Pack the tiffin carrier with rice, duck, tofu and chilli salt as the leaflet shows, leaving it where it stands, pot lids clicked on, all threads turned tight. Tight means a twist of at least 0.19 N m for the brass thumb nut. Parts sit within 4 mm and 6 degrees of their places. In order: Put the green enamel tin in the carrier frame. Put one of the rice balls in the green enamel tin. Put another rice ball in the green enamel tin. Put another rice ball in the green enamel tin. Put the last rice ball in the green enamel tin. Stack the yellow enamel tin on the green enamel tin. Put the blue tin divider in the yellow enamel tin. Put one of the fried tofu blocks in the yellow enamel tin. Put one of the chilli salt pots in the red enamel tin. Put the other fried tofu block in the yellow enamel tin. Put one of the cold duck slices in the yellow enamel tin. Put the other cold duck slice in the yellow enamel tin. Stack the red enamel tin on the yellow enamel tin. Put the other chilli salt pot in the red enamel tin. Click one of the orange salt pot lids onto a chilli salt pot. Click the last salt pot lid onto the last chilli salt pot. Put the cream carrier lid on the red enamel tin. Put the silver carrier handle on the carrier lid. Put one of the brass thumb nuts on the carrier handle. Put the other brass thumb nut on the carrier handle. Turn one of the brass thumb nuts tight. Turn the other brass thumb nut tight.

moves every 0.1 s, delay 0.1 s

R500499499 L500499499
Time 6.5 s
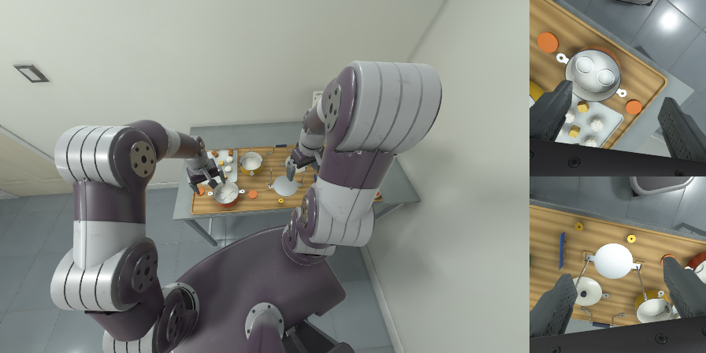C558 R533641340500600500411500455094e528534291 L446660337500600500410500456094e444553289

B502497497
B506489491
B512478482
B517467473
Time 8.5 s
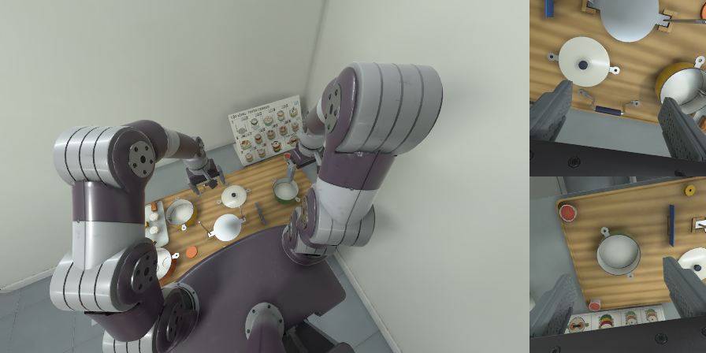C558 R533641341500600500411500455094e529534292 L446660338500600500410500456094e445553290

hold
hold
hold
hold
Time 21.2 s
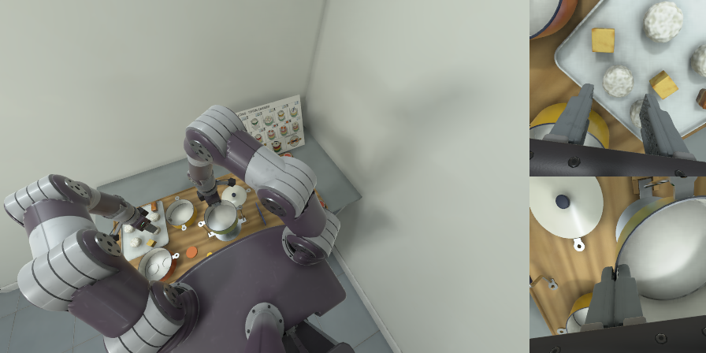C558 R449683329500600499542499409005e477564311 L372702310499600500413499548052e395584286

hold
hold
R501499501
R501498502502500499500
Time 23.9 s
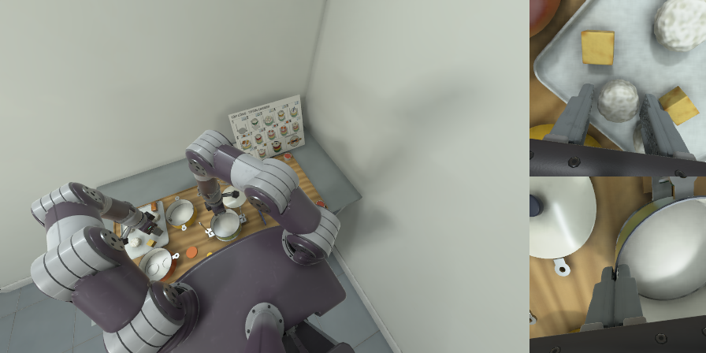C558 R449710328500600500542500409005e468585317 L372715310500600500412500548052e392596288

R501504499
hold
hold
hold
R501499500500500500514 L501499500500500500497
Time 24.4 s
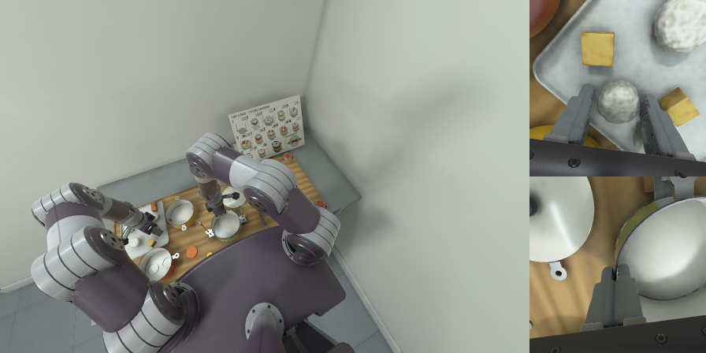C558 R449711328500600500542500409005e468586317 L372716310500600500412500548052e392596289

L501499500500500500496
hold
L501498499500500500497
hold
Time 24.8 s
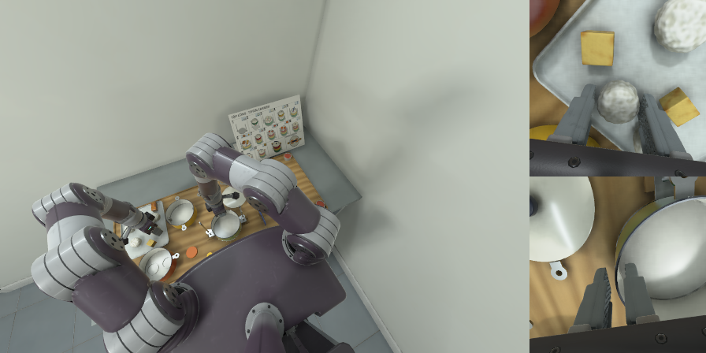C558 R449711329500600500542500409019e468586317 L372716310500600500412500548045e392596289

R502499499 L501499500500500500497
hold
L501499500500500501497
hold
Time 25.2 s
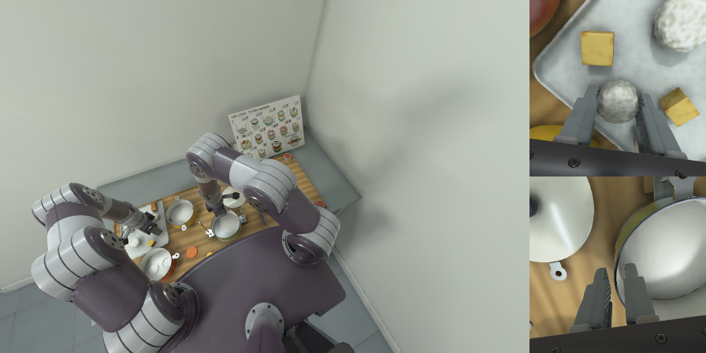C558 R449711328500600500542499409019e468586317 L372716310500600500412500548041e392596289

hold
hold
hold
R501490500 L502488499
R502480500500501500500 L505476500501500500500
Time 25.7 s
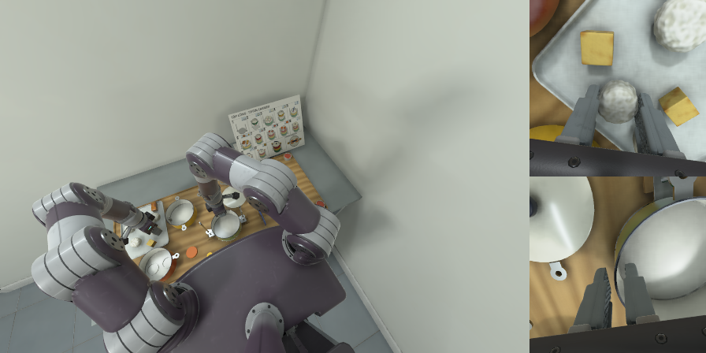C558 R449711328501600500542499409019e468585317 L372715310500600500412500548040e393594288

R509470501500509500500 L515463502501499500500
R517464504500519500500 L527454503500498500500
R532465509500529500500 L542458506499498500500
R545469513500536500500 L555467508499498499500
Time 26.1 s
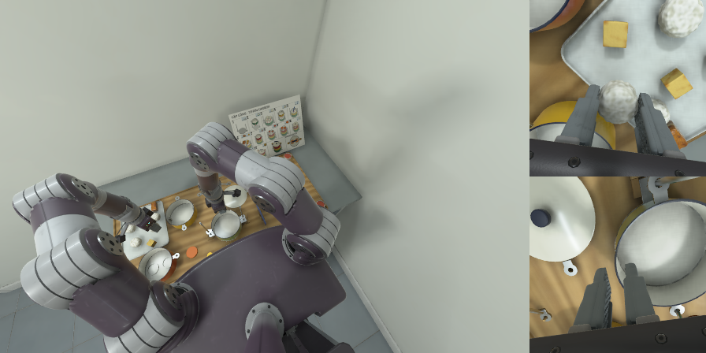C558 R454697330500600500524500403019e476572317 L380699312499600501411499546040e402578288

R552475516500538499500 L562479509500497499500
R555479517500539499500 L564486510500497499500
R557483516500539499500 L566493509499498499500
R557486516500538499500 L566496509500498499500
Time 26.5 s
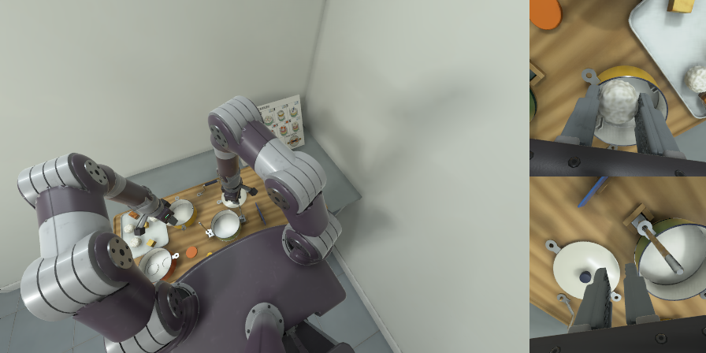C558 R475687337499600500469500405019e491562322 L405691315499600501410499543040e419569292

R558489517500539499500 L567499509500497499500
R557492516500538499500 L567502509500497499500
R552496514500534499500 L567506509500498499500
R544501512500529499500 L565508508500498499500
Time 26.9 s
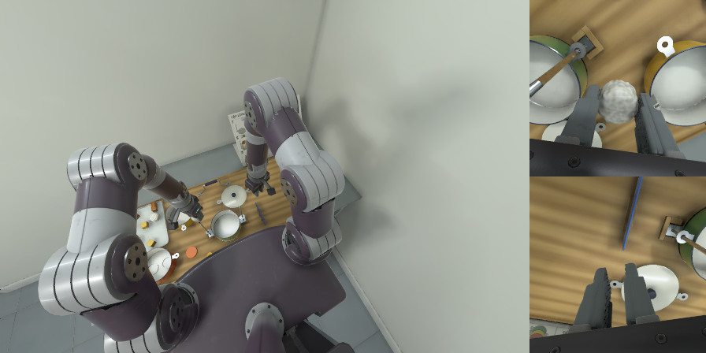C558 R498683343499600500424499435019e508557327 L432692319499600501408499539040e438570297

R529506508500521499500 L558511507500498498500
R515508504500513499500 L549513506501498498500
R506505501500506499500 L532513504
L517511502500499499500
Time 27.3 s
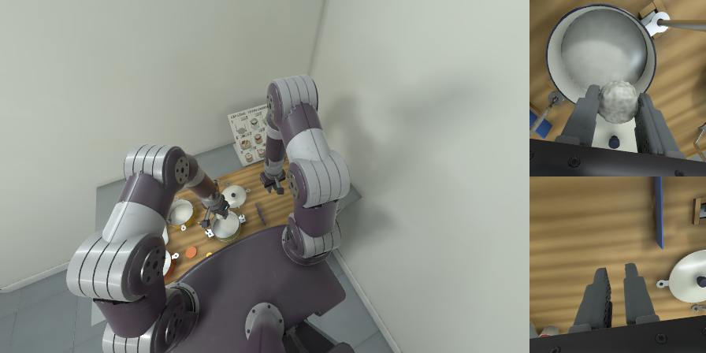C558 R508685347499600499409499458019e512560331 L455697322499600501407499537040e452575299

L507507500
L503502499
hold
hold
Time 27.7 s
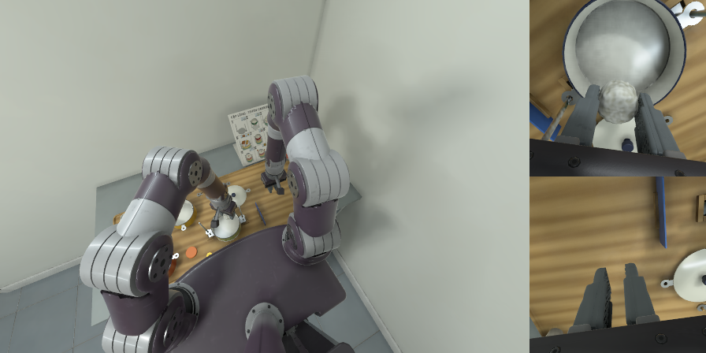C558 R508686347500600499409500459019e513560331 L458699322500600500407500536040e454577300

hold
hold
R499499499 L499499499
R498499498 L498500498
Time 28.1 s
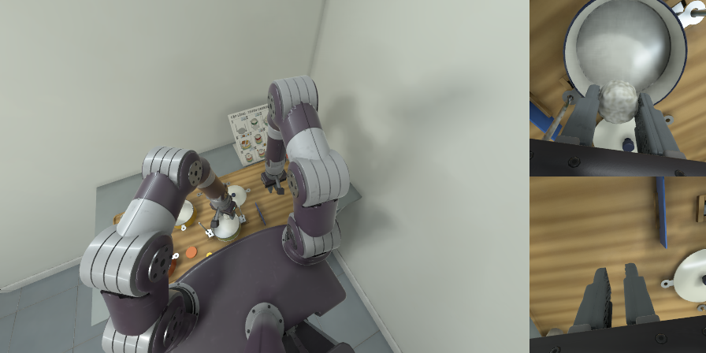C558 R508686347500600499409500459019e513560331 L458699323500600500407500536040e454577300

R498499498
hold
hold
L500506499
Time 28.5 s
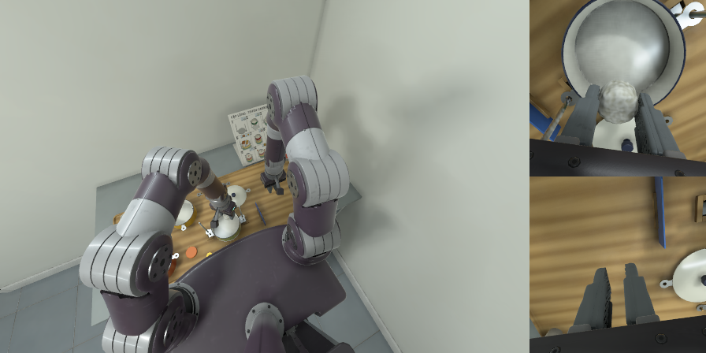C558 R508686346500600499409500459019e512560331 L458699322500600501407500536040e453577300

L500514499
L500522499
L500526499
L500523499
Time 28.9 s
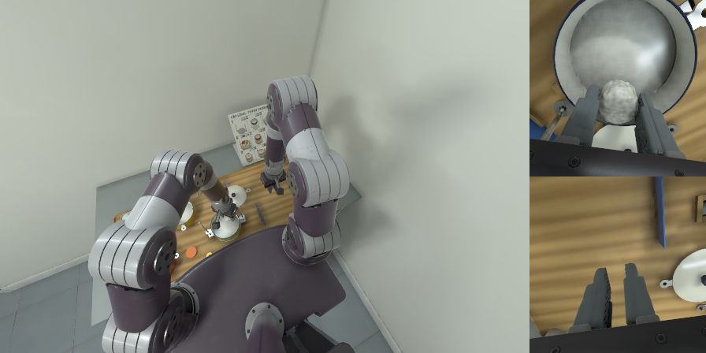C558 R508686346500600499409500459019e512560331 L458708323500600500407500536040e454585304

L500517498
L499509498
L499504498500500500504
hold
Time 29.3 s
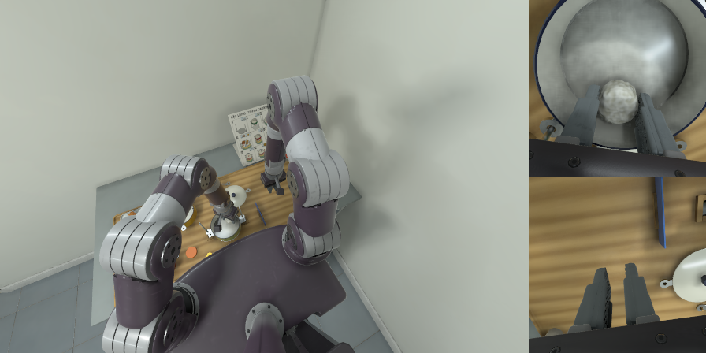C558 R508686346500600499409500459019e512560331 L458713322500600500407500536044e454589305

hold
hold
L500490499
L500480500
L499472500
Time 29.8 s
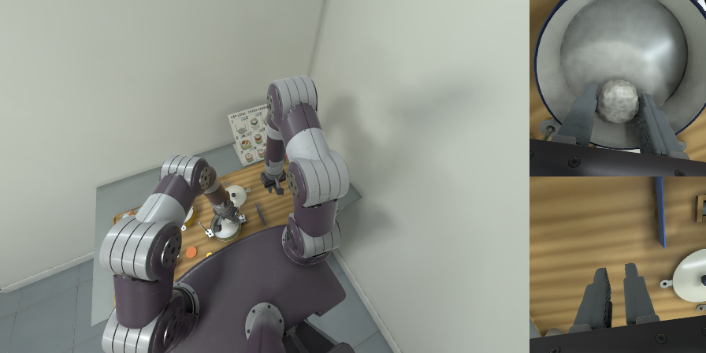C558 R508686346500600499409500459019e512560331 L458711322500600500407500536044e454586304

L497468499
L487470498500499500500
L474475499500499500507
L458482497500498500500
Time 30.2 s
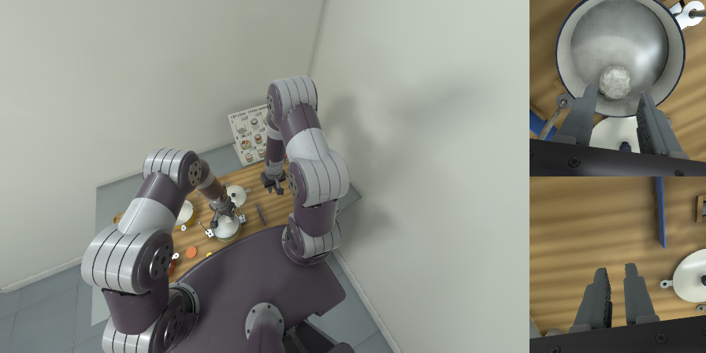C558 R508686346500600499409500459019e512560331 L454699323500600501406500535046e449575300

L445486495500498500500
L439491493500498500500
L438494491
L438496489500498501500
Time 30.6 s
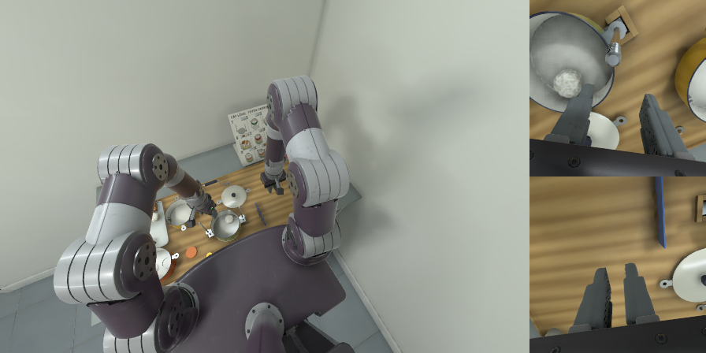C558 R508686346500600499409500459019e513560331 L432694321501600501406501533051e432571297

L438498487
L439500485499498501500
L439501484499498501500
L439502482500497501500
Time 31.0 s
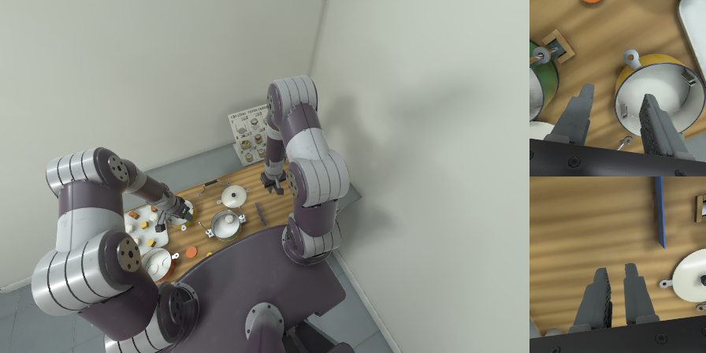C558 R508686346500600499409500459019e513560331 L406693316501600501405501531051e414572291

R500499499 L439502481
L440503480500498502500
L442505478500498502500
L443507476500498501500
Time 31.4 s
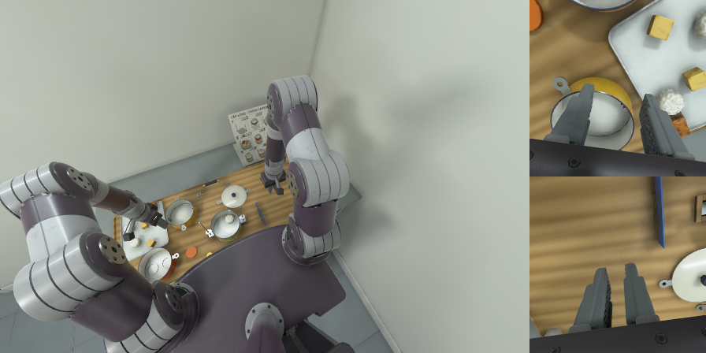C558 R508685346500600499409500459019e513560331 L381694309501600501404501528051e398576284

L445508475499498501500
L452510476499498501500
L461511479
L474511485500499502500
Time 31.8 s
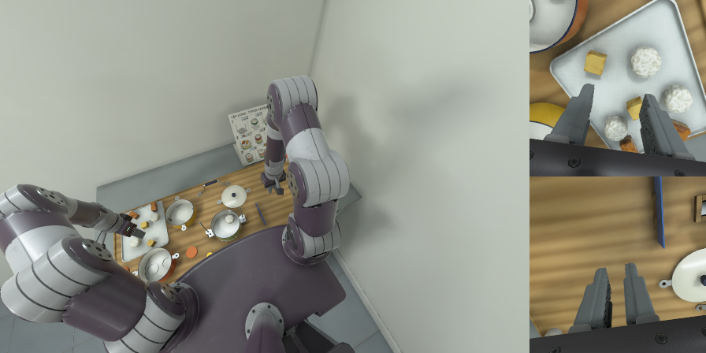C558 R508685346500600499409500459019e513560331 L359698299501600501403501525051e387583277

L487509490
L495505495
hold
hold
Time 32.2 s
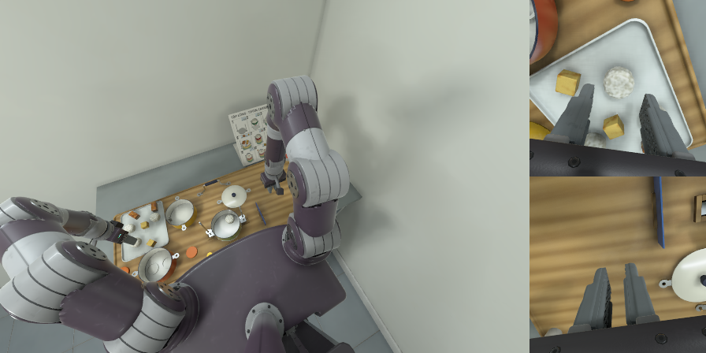C558 R508685346500600499409500459019e513560331 L353702296500600501403500524051e384586275

hold
hold
L501499500
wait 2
L501506500
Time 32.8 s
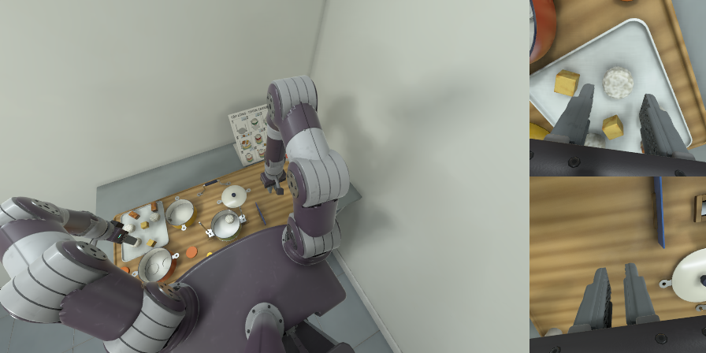C558 R508685346500600499409500459019e513560331 L353702296500600500403500524051e384586275

L501514500500499500500
L501522500
L501526500
L501522499
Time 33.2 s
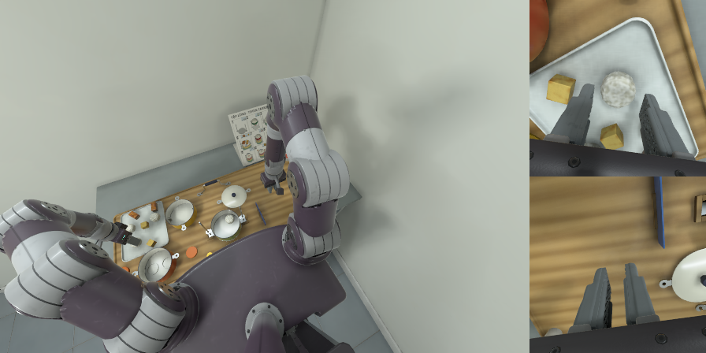C558 R508685346500600499409500459019e513560331 L353711297500600500403500524051e382594277

L501515499
L501508499
L501503499
hold
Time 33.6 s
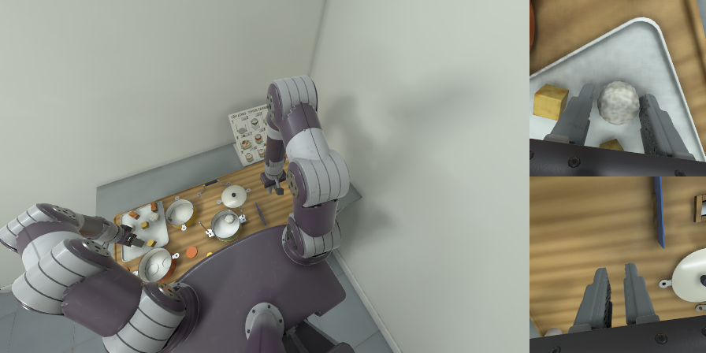C558 R508685346500600499409500459019e513560331 L353715296500600500403500524051e382598277

hold
L501499500500500500497
L501499500500500500496
hold
L501499499500500500497
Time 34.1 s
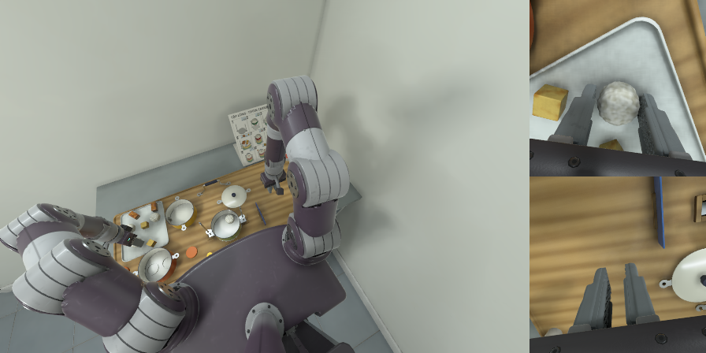C558 R508685346500600499409500459019e513560331 L353715296500600500403500524047e382598277

hold
L501499499500500500497
hold
L501499500500500500497
